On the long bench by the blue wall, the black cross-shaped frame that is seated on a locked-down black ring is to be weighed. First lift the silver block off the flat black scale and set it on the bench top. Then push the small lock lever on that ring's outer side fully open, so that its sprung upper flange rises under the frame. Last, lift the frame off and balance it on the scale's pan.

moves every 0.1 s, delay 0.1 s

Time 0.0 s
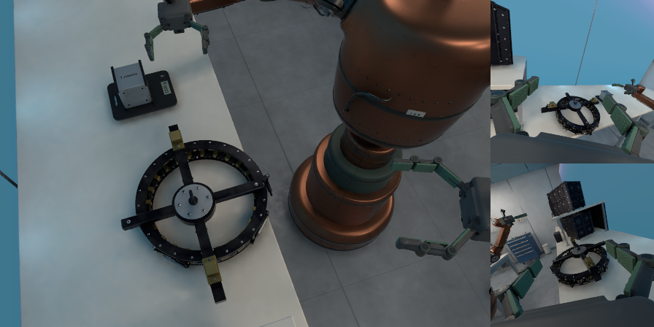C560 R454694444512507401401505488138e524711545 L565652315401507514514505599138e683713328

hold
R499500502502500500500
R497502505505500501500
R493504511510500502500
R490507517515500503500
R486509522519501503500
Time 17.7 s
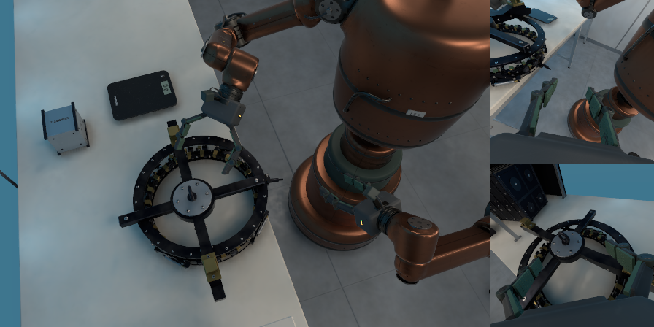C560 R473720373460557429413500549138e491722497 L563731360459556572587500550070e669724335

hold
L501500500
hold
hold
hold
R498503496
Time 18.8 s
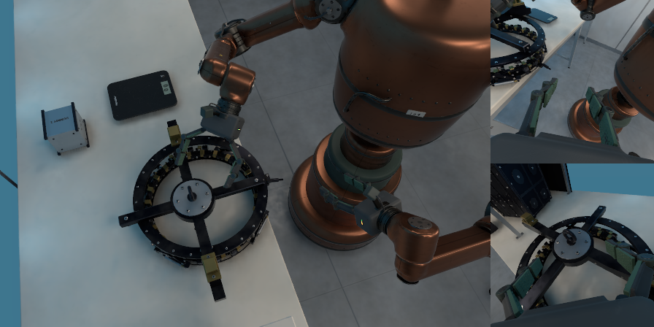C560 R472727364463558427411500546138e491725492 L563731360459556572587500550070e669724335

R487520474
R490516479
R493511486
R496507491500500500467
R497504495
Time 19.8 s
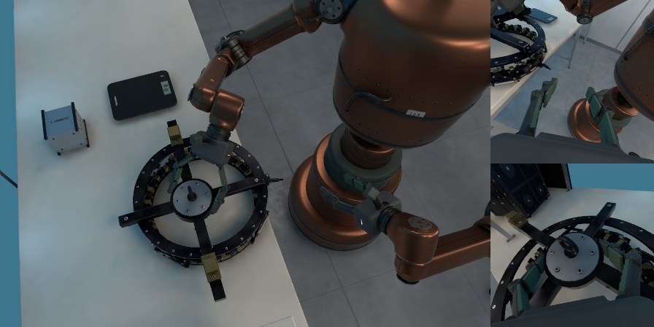C560 R466736352463558427411500546120e492729482 L563731360459556572587500550070e669724335

R501488500
R501477500
R501470500
R501466500
R501465500
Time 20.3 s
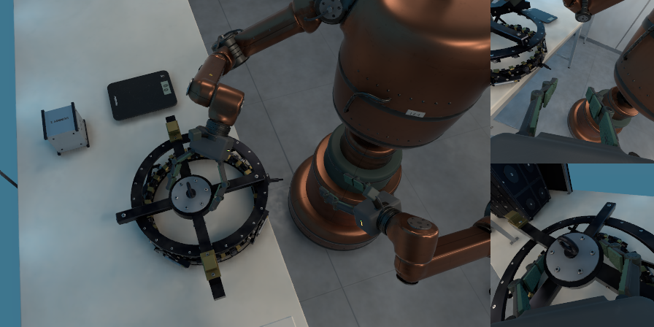C560 R466729352463558428411500546119e489726481 L563731360459556572587500550070e669724335

R501469500
R501473500
R502482501
R502487502
hold
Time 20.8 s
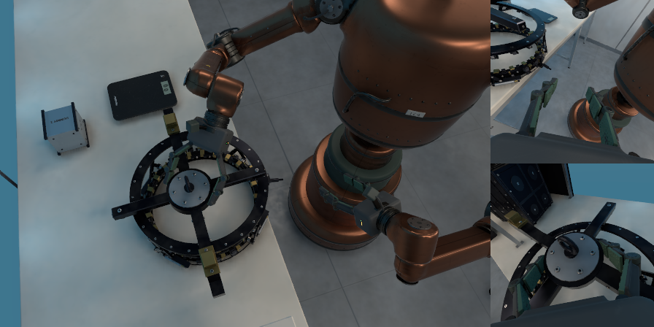C560 R466721352463559428411500546119e486722478 L563731360459556572587500550070e669724335

hold
R502493502499500501500
hold
R501494503
R498494509499501500500
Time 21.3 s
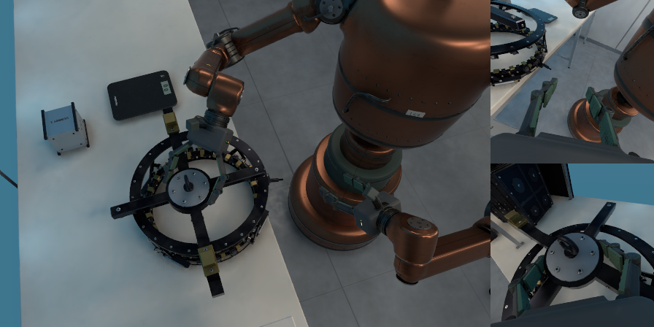C560 R465720352463558427411500546119e486722478 L563731360459556572587500550070e669724335

R494494517499502500500
R486494532500504501500
R480494543500506501500e507498536
R474494552500507501500e509497543
R473494555500508500500e511496545
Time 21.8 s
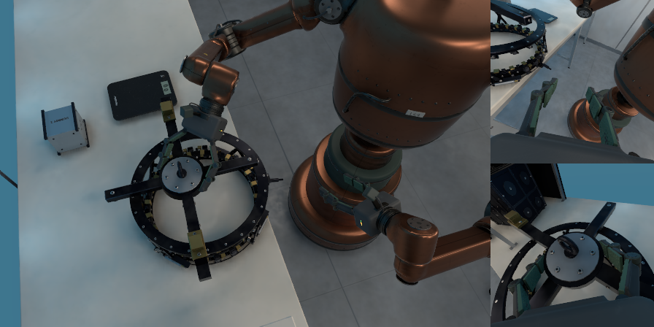C560 R459720364459557429413500550119e487721487 L563731360459556572587500550070e669724335

R472495556500508500500e512493545
R472494555500509501500e514493542
R472495555501509501500e516494540
R472494556501509501500e517494537
R472494556501509500500e518494536
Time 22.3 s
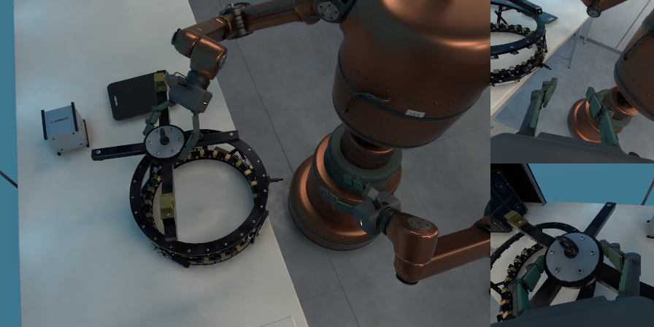C560 R445720389451557434420500560119e494720508 L563731360459556572587500550070e669724335

R471495556500508501500e520495534
R471495556500509501500e520495531
R472494556500509501500e520496528
R472494556500509500500e519495525
R473494555500508500500e518495523
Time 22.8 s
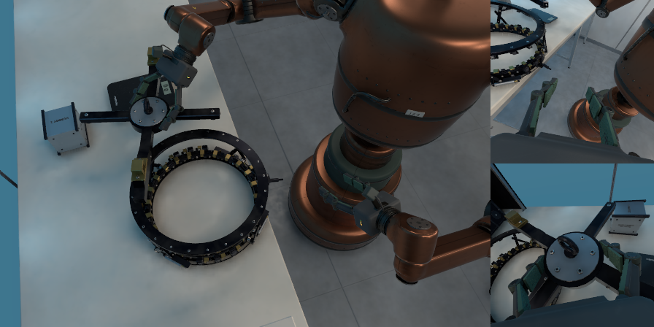C560 R431720415443557441428501570119e504718523 L563731360459556572587500550070e669724335

R472494556500509501500e517495520
R472494556501510501500e516496518
R473493555500509501500e515495516
R473494555500508501500e514495515
R474498553500508501500e513497513
